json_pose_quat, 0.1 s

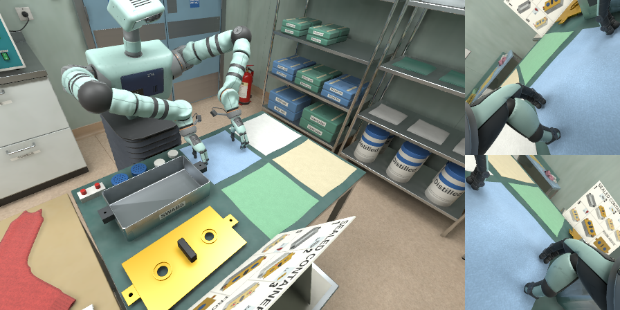R 512 24 859, 0 0 -100, 100 -1 0, 50, tips 13 8 104, 18 71 105, 3 71 105. L 514 223 859, 0 0 -100, -100 1 0, 50, tips 12 -8 104, 18 -70 105, 4 -71 105. Base. Camera 1127 -379 1517, -56 52 -65, 64 76 6
{"right": {"position": [0.512, 0.024, 0.859], "rotation": [0.002, -0.710, -0.704, 0.001], "gripper": 0.050, "thumb": [0.013, 0.008, 0.104], "index": [0.018, 0.071, 0.105], "middle": [0.003, 0.071, 0.105]}, "left": {"position": [0.514, 0.223, 0.859], "rotation": [0.001, 0.704, -0.710, 0.000], "gripper": 0.050, "thumb": [0.012, -0.008, 0.104], "index": [0.018, -0.070, 0.105], "middle": [0.004, -0.071, 0.105]}, "base": [0.000, 0.000, 0.000]}

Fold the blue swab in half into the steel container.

{"right": {"position": [0.512, 0.024, 0.857], "gripper": 0.051}, "left": {"position": [0.514, 0.224, 0.856]}}
